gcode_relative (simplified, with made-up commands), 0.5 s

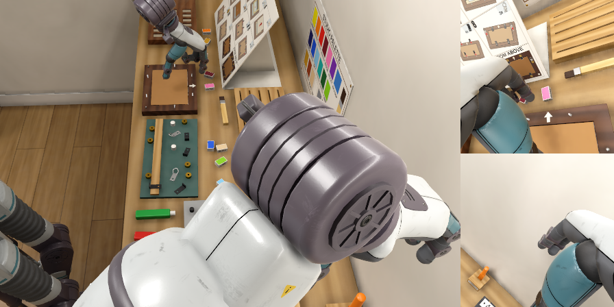R 517 -570 541, 0 0 -100, 100 0 0, 119, tips 21 -14 152, 30 130 154, 6 130 155. L 552 317 87, -20 3 -98, -97 -15 19, 67, tips 22 0 153, 22 -120 155, 9 -55 93. Base. Camera 285 -734 988, 25 60 -76, 94 -34 4

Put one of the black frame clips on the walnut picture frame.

T2 G91 G1 X-11.5 Y-28.7 Z10.4 A0.4 B0.0 C29.9 S37.8
T2 M100 (thumb) 1.5 -16.1 -14.7
T2 M100 (index) 0.6 17.3 -8.8
